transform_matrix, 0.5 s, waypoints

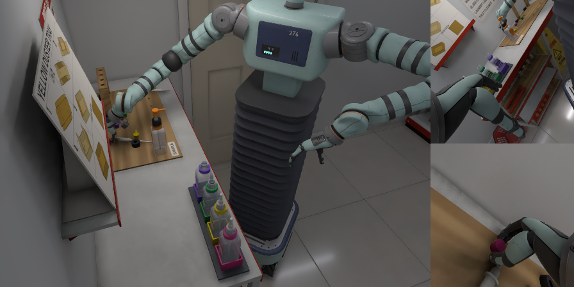R 436 -574 24, 0 0 -100, 58 -82 0, 30, tips 12 19 104, 18 61 105, 3 61 105. L 337 210 182, 0 0 -100, -50 87 0, 81, tips 13 10 103, 18 -89 104, 3 -90 105. Base. Camera 1122 280 879, -68 -35 -65, -47 89 1
right matrix: 0.816 0.578 0.005 0.436 0.578 -0.816 -0.003 -0.574 0.002 0.005 -1.000 0.024; gripper: 0.030; thumb: 0.012 0.019 0.104; index: 0.018 0.061 0.105; middle: 0.003 0.061 0.105
left matrix: -0.867 -0.499 0.001 0.337 -0.499 0.867 0.003 0.210 -0.003 0.002 -1.000 0.182; gripper: 0.081; thumb: 0.013 0.010 0.103; index: 0.018 -0.089 0.104; middle: 0.003 -0.090 0.105
base: 0.000 0.000 0.000

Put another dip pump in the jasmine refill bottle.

right matrix: 0.816 0.577 0.005 0.436 0.577 -0.816 -0.002 -0.575 0.003 0.005 -1.000 0.025; gripper: 0.015; thumb: 0.012 0.023 0.104; index: 0.018 0.053 0.105; middle: 0.003 0.052 0.105
left matrix: -0.867 -0.499 0.002 0.337 -0.499 0.867 0.003 0.210 -0.003 0.002 -1.000 0.182
